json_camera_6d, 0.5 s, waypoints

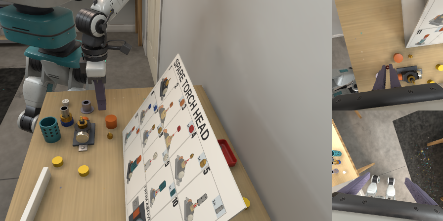R -689 -262 679, -6 77 63, -95 -25 21, 128. L -203 -20 789, -6 77 63, 17 63 -75, 13. Base. Camera 547, 6 -77 -63
{"right": {"position": [-0.689, -0.262, 0.679], "rotation": [-0.318, 0.582, -0.748, -0.946, -0.247, 0.210], "gripper": 0.128}, "left": {"position": [-0.203, -0.020, 0.789], "rotation": [0.983, -0.063, 0.175, 0.175, 0.632, -0.755], "gripper": 0.013}, "base": [0.000, 0.000, 0.000]}

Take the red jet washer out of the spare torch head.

{"right": {"position": [-0.689, -0.262, 0.679], "rotation": [-0.318, 0.582, -0.748, -0.946, -0.248, 0.210], "gripper": 0.128}, "left": {"position": [-0.205, 0.009, 0.814], "rotation": [0.983, -0.064, 0.174, 0.175, 0.627, -0.759], "gripper": 0.028}, "base": [0.000, 0.000, 0.000]}
